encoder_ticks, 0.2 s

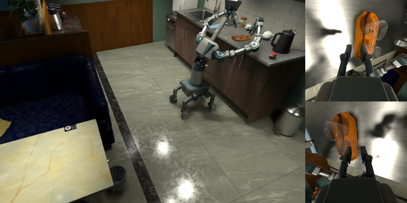R joints 145 31 -71 76 115 -96 61, 601 -90 326, 20 48 -86, -1 -87 -49, 26. L joints 154 40 -87 75 126 -92 49, 605 167 326, 19 -50 -84, -1 -86 51, 26. Torso joints 50. Base. Camera -1319 -1848 1207, 27 72 -64, 94 -35 0
3698,2397,1244,2910,3353,957,2746,26,3797,2505,1063,2899,3486,999,2603,26,50,0,0,2048

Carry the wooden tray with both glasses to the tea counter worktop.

3702,2399,1245,2910,3350,958,2750,26,3800,2507,1065,2898,3481,1000,2602,26,50,0,0,2048
